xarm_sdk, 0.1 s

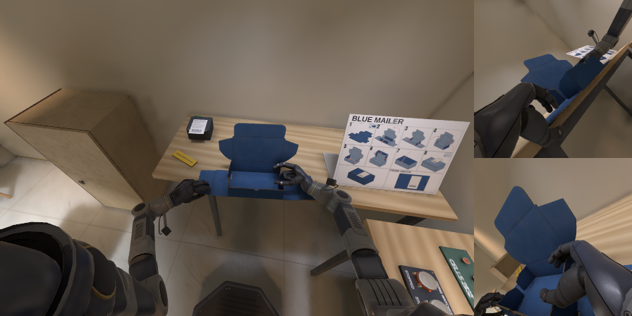R 559 -77 72, -10 98 -18, 99 12 11, 48, tips 15 15 125, 24 78 125, 6 78 126, -10 40 67, -22 39 59. L 474 214 4, 58 -56 -59, -35 49 -80, 32, tips 15 -23 125, 24 -71 125, 7 -71 125, -10 -41 66, -21 -40 59. Base. Camera 107 13 666, 65 11 -75, 16 -99 0
right.set_servo_cartesian([559.3, -77.4, 71.7, 149.1, -78.0, 127.0])
right.set_gripper_position(429)
right.move_thumb(14.9, 14.8, 124.7)
right.move_index(24.2, 78.3, 125.4)
right.move_middle(6.1, 78.1, 125.5)
right.move_ring(-10.0, 40.1, 66.5)
right.move_little(-21.5, 39.0, 59.3)
left.set_servo_cartesian([473.9, 213.7, 4.0, -126.4, 4.8, -138.0])
left.set_gripper_position(287)
left.move_thumb(14.8, -23.3, 124.7)
left.move_index(23.5, -70.6, 125.5)
left.move_middle(6.6, -70.9, 125.1)
left.move_ring(-9.8, -40.6, 65.7)
left.move_little(-21.0, -39.6, 59.2)
base.move(0.0, 0.0, 0.0)

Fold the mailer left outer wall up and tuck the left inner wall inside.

right.set_servo_cartesian([558.5, -76.0, 62.4, 153.1, -78.9, 123.1])
right.set_gripper_position(427)
right.move_thumb(8.0, 14.6, 124.3)
right.move_index(24.2, 77.9, 125.4)
right.move_middle(3.2, 77.3, 124.7)
right.move_ring(-9.9, 40.3, 66.3)
right.move_little(-21.1, 39.8, 58.8)
left.set_servo_cartesian([481.7, 215.1, 15.4, -126.5, 4.8, -137.9])
left.set_gripper_position(284)
left.move_thumb(15.0, -23.7, 124.7)
left.move_index(23.5, -69.9, 125.4)
left.move_middle(6.6, -70.2, 125.0)
left.move_little(-20.7, -39.5, 59.2)
